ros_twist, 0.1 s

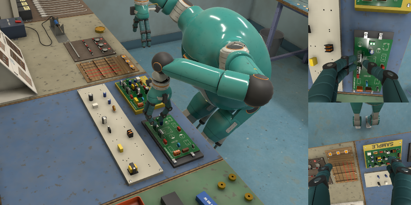R 362 -86 207, 0 0 -100, 0 100 0, 126, tips 0 -75 146, 12 74 147, -12 74 147. L 431 299 71, 2 1 -100, -99 -12 -2, 13, tips 0 15 146, 12 -15 147, -12 -14 147. Base. Camera 802 1104 834, -32 -72 -61, -93 37 5

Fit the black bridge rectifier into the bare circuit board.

right_twist: {linear: {x: 0.000, y: 0.000, z: 0.000}, angular: {x: 0.00, y: 0.00, z: 0.00}}
right_gripper: {position: 0.126}
right_thumb: {thumb_x: 0.000, thumb_y: 0.000, thumb_z: 0.000}
right_index: {index_x: 0.000, index_y: 0.000, index_z: 0.000}
right_middle: {middle_x: 0.000, middle_y: 0.000, middle_z: 0.000}
left_twist: {linear: {x: 0.252, y: -0.084, z: -0.002}, angular: {x: 0.00, y: 0.00, z: 0.00}}
left_gripper: {position: 0.013}
left_thumb: {thumb_x: 0.000, thumb_y: 0.000, thumb_z: 0.000}
left_index: {index_x: 0.000, index_y: 0.000, index_z: 0.000}
left_middle: {middle_x: 0.000, middle_y: 0.000, middle_z: 0.000}
cmd_vel: {linear: {x: 0.000, y: 0.000}, angular: {z: 0.00}}
